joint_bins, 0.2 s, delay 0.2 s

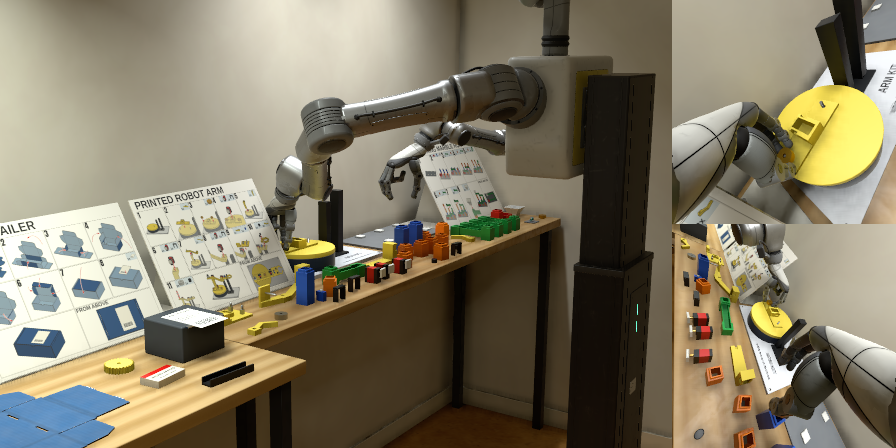R joints 41 48 -55 133 39 -74 41, 528 -87 192, 0 0 -100, 74 67 0, 53, tips 13 16 134, 26 85 136, 7 85 136, -11 44 71. L joints 63 58 -91 96 46 -30 50, 701 240 86, -1 1 -100, -88 47 1, 23, tips 15 -31 134, 26 -70 136, 6 -70 135, -11 -47 61. Torso joints 804. Base. Camera -759 2057 604, 57 -80 -20, -82 -58 0

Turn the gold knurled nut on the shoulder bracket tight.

128 128 128 128 128 128 128 131 128 128 128 128 128 128 128 128 128 128 128 128 123 109 142 125 121 60 194 62 128 128 128 128 128 128 128 128 128 128 128 128 129 128 128 128
